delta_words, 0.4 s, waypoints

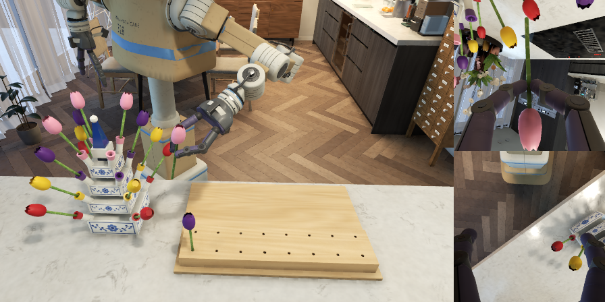R -441 374 963, 0 100 0, 73 0 -69, 126, tips 0 -74 146, 0 74 147. L -110 389 562, -71 45 -55, 69 25 -68, 1, tips 0 8 146, 0 -9 147. Base. Camera 714, 0 57 82, 100 0 0

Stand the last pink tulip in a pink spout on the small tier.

R right 0 tipaway 0 L left 152 up 60 away 38 cw 17 tipleft 3 close 1t500495498i500510496 B500500500
